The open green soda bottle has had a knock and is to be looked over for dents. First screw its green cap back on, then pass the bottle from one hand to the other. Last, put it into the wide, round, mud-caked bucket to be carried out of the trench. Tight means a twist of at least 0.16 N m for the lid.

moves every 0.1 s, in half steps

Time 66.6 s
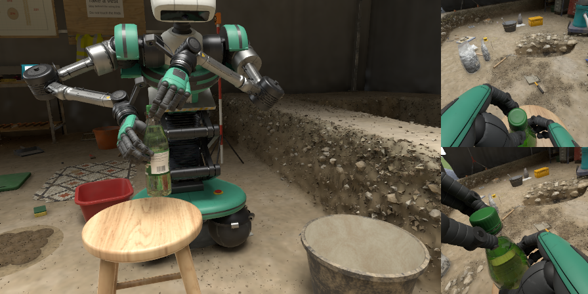C513 R454547443573563475467500406053t515514624i521582625m504582625r487577621l472579609e351501514 L457522444452587487474500597018t515469624i524437625m508436626r490458556l478458551e539517519

R500498502
hold
L500496502
hold
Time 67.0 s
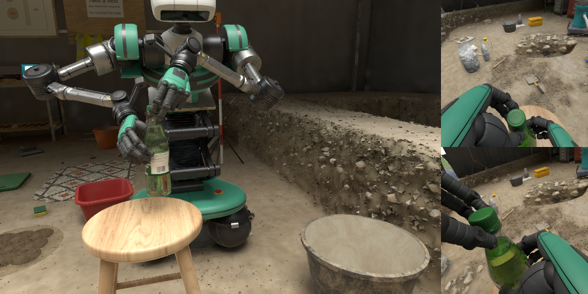C513 R454547443573563475467500405053t515514624i521582625m504582625r487577621l472579609e351501514 L457522444452587487474500597017t514469624i523437625m502436625r490458556l478458551e539517519

hold
L500492502
L500488502
hold
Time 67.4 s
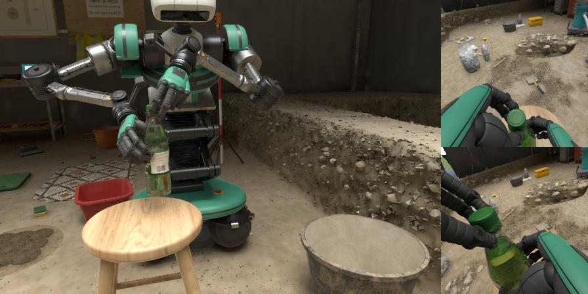C513 R454546443573563475467500405053t516514624i521582625m504582625r488577621l472579609e351501514 L457521444452587487475500597017t513469624i523437625m502436625r490458556l478458551e539517519

hold
hold
hold
hold
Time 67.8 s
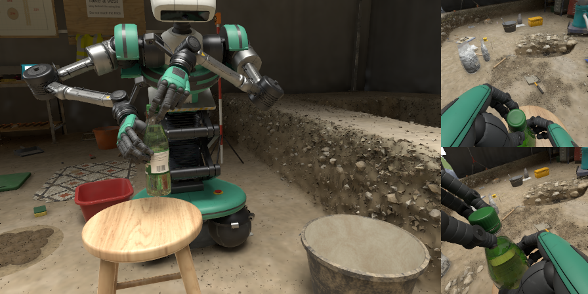C513 R454546443573563475467500405053t516514625i521582625m504582625r488577621l472579609e351501514 L457521444452587487474500597017t513469624i523437625m502436625r490458556l478458551e539517518

R500496502
hold
hold
hold
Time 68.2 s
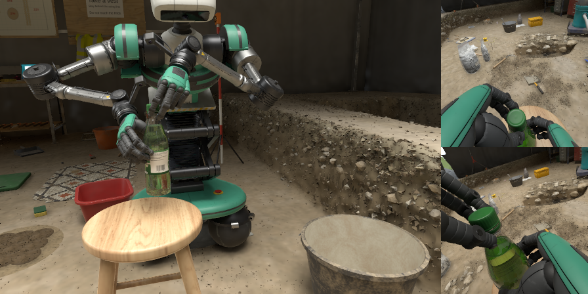C513 R453546443573563475467500405053t516514625i521582625m504582625r488577621l472579609e351501514 L457521444452587487474500597017t513469624i523437625m502437625r490458556l478458551e539517518

R502500500t501533491i499480497m500490498r500497500
Rt500516498i499491499m500495499r500499500
Rt500499500i500501500m500501500r500501500
Rl500501500
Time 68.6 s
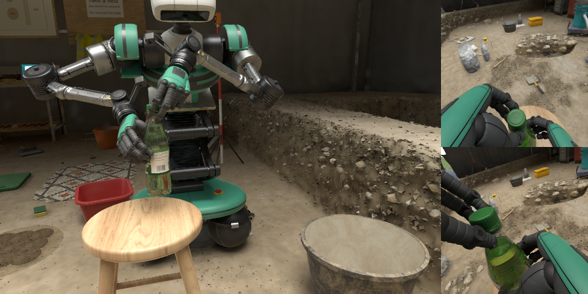C513 R454546443573563475467500405057t516511625i521583625m504583625r487578621l472579609e351501514 L457521444452587487474500597018t513469624i523437625m502437625r490458556l478458551e539517518

Rt500499500i500501500m500502500r500502500l500502500 Lm503522489r500499500
Rt500499500i500502500m500502500r500503500l500503500
Rt500498500i500504500m500504500r500504500l500505500
Rt500490499i500509500m500508500r500510500l500511499
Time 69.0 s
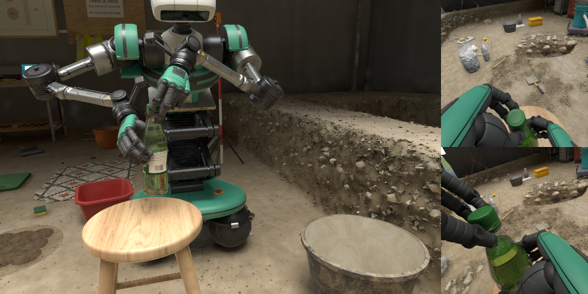C513 R454547443573563475467500406063t516509625i521587625m504587625r487582621l472584609e351501514 L457521444452587487474500597017t514470624i524437625m501438625r490457556l478458551e539517518

Rt500487499i500512500m500512500r500513501l500513498 Lt505463482i497519492
Rt500491500i500508500m500508500r500512500
Ri500502500m500502500r500506500l500504499
Rt499501500i500498500m500498500
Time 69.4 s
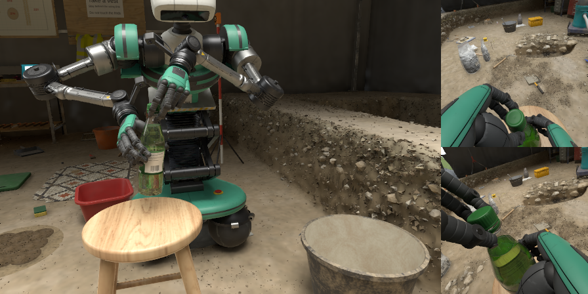C513 R454546443573563475467500406083t516498624i521596625m504596625r487595622l472595607e351501514 L457521444452587487474500597017t514470624i523437625m500439625r490457556l478458551e539517518

hold
hold
hold
R498500498
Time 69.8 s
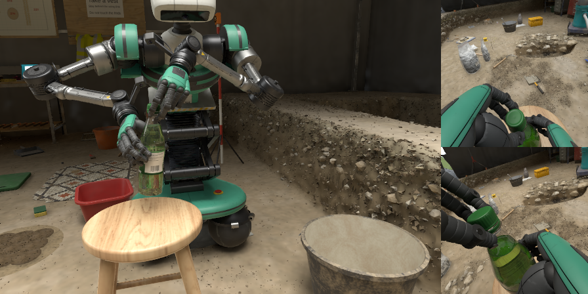C513 R454546443573563475467500405080t515500624i521594625m504594625r487595622l472595607e351501514 L457521444452587487474500597017t514470624i523437625m500439625r490457556l478458551e539517518

R495502497t500498500i500502500m500502500r500501500l500502499
R481502504t500492500i500507500m500507500r500507500l500506497
R462500512t500498500i500501500m500502500r500501500l500502499
R446496518t500496500i500504500m500505500r500505500l500506497 Lt504463483i498520492m505521489
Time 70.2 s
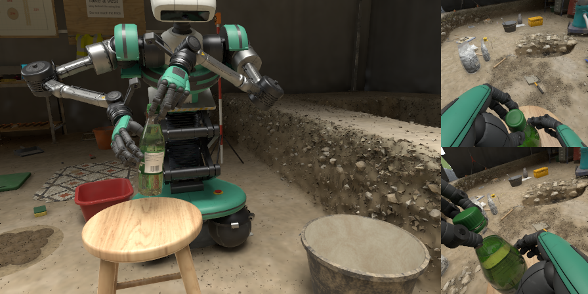C513 R449547444573563475467500406090t515494624i521599625m504599626r487599622l472597606e349498516 L457521444452587487474500597017t514470624i523437625m500439625r490457556l478458551e539517518

R433492522
R420490527t500495499i500505499m500505499r500506500l500506497
R418490528t500498500i500501500m500502500r500502500l500503499
R433490526t500497500i500502500m500502500r500502500l500502499 Lt505463482i496520491
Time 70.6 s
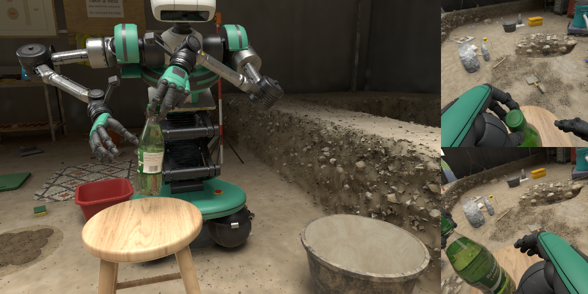C513 R431545450573563474467500406096t515490624i521603625m504603625r487604622l472602603e341484526 L457521444452587487474500597016t513470624i524437625m499440624r490457556l478458551e539517518

R453494518
R475496511m500501500
hold
hold
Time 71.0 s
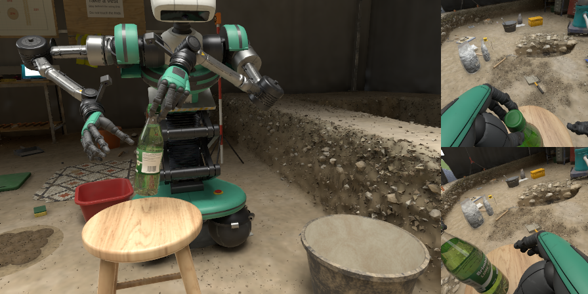C513 R427544451573563475467500405096t515489623i521602625m504604625r487605622l472603603e339476530 L457521444452587487474500597016t512470624i522437625m499440624r490457556l478458551e539517518

hold
R500498500
hold
hold
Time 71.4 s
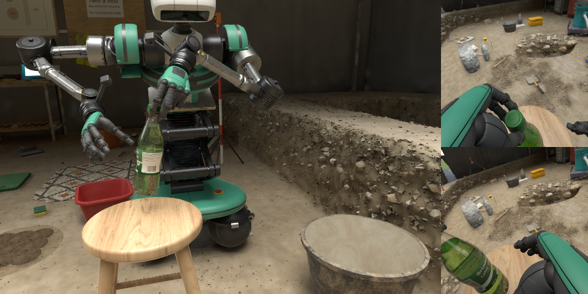C513 R427544451573563475467500405096t515489623i521602625m504604625r487605622l472603603e339476530 L457521444452587487474500597016t512470624i522437625m499440624r490457556l478458551e538517518

Lt504463482i499520492
hold
hold
Li497521491
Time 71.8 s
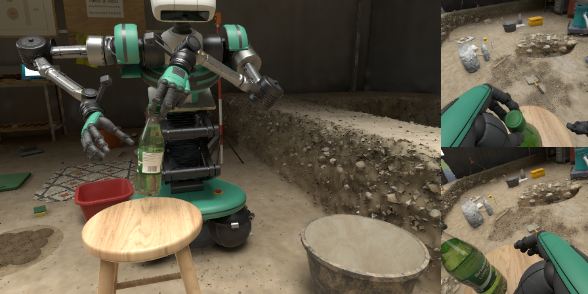C513 R427544451573563475467500405096t515489623i521602625m504604625r487605622l472603603e339476530 L457521444452587487474500597016t511470624i524438625m499440624r490457556l478458551e538517518

hold
L502498502
L502502502
L502506502
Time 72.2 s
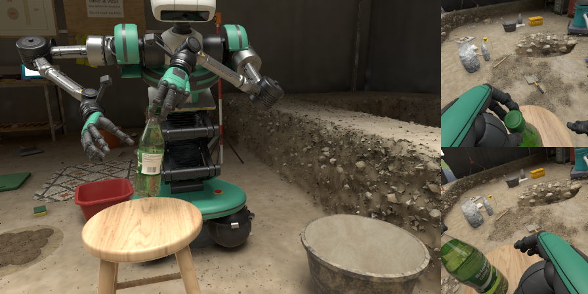C513 R427544451573563475467500405096t515489623i521602625m504604625r487605622l472603603e339476530 L457522444452587487474500597016t510470624i523438625m499440624r490457556l478458551e539517519

L500506500
L500506500
L502504502
L502504502
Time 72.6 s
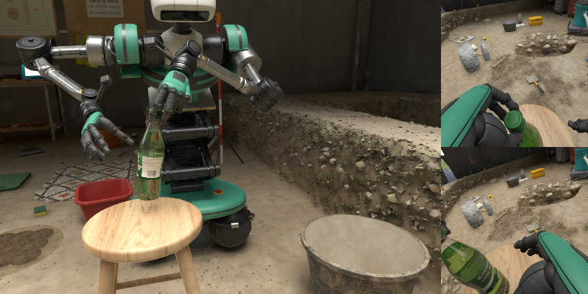C513 R427544451573563475467500405096t515489623i521602625m504604625r487605622l472603603e339476530 L457524444452587487474500597016t510470624i523438625m499440624r490457556l478458551e539518519

L502506502500500502500t508463483i497519492
L500508502
L500508502
L502506502
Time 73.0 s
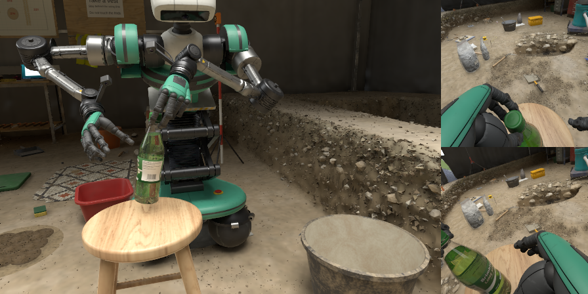C513 R427544451573563475467500405096t515489623i521602625m504604625r487605622l472603603e339476530 L457527444451587487474500597016t510470624i522438625m499440624r490457556l478458551e539519520

L502506502
L502504502
L500504500
L500504502
